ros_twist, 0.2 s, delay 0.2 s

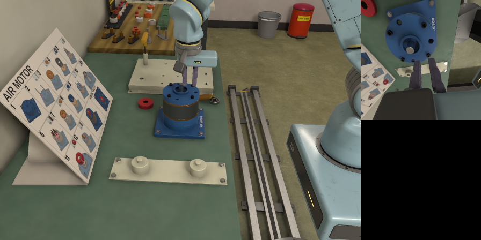R 477 -167 145, 0 0 -100, -100 -3 0, 15. Base. Camera 463 624 574, 3 -81 -58, -100 -5 2

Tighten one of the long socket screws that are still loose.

twist: {linear: {x: 0.046, y: -0.045, z: 0.002}, angular: {x: 0.00, y: 0.00, z: 2.14}}
gripper: {position: 0.015}
cmd_vel: {linear: {x: 0.000, y: 0.000}, angular: {z: 0.00}}
